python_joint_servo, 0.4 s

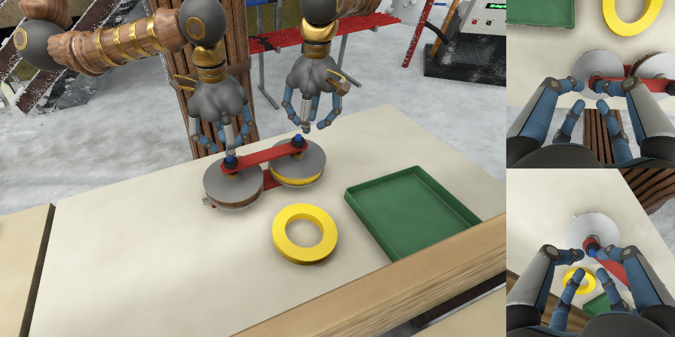R joints 52 39 -96 112 40 -103 -33, 535 -107 209, 0 0 -100, 1 100 0, 40, tips 0 -30 179, 30 0 179, 0 30 179, -30 0 179. L joints 55 42 -99 113 40 -100 -167, 543 131 208, 3 1 -100, 73 -69 2, 40, tips 0 30 179, 30 0 179, 0 -30 179, -29 0 179. Torso joints 653. Base. Camera 1024 -192 627, -66 21 -73, 36 93 -6
right.servo_j([0.906, 0.677, -1.676, 1.955, 0.693, -1.802, -0.572])
right.gripper.move(0.040)
right.move_thumb(0.000, -0.030, 0.179)
right.move_index(0.030, 0.000, 0.179)
right.move_middle(0.000, 0.030, 0.179)
right.move_ring(-0.030, 0.000, 0.179)
left.servo_j([0.963, 0.737, -1.735, 1.971, 0.707, -1.746, -2.906])
left.gripper.move(0.040)
left.move_thumb(0.000, 0.030, 0.179)
left.move_index(0.030, 0.000, 0.179)
left.move_middle(0.000, -0.030, 0.179)
left.move_ring(-0.029, 0.000, 0.179)
torso.move(0.653)
base.move(0.000, 0.000, 0.000)

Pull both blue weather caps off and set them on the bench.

right.servo_j([0.909, 0.676, -1.680, 1.961, 0.692, -1.805, -0.569])
right.move_thumb(0.000, -0.029, 0.179)
right.move_index(0.029, 0.000, 0.179)
right.move_middle(0.000, 0.029, 0.179)
left.servo_j([0.864, 0.856, -1.785, 1.958, 0.832, -1.669, -2.936])
left.move_thumb(0.000, 0.029, 0.179)
left.move_ring(-0.030, 0.000, 0.179)
